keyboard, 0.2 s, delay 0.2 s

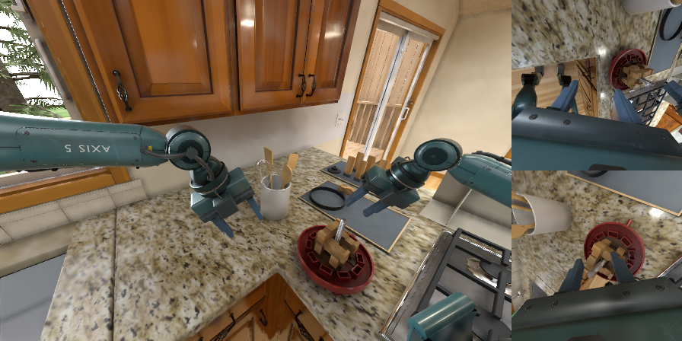R 291 320 375, -35 89 28, 87 42 -24, 49. L -26 286 281, 39 91 13, 87 -41 28, 65. Base. Camera 527, 0 48 88, 100 0 0

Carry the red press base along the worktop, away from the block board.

R> d22 f36 w2 k3 q13 j8 z3 L> d32 f33 w7 i2 l6 x13
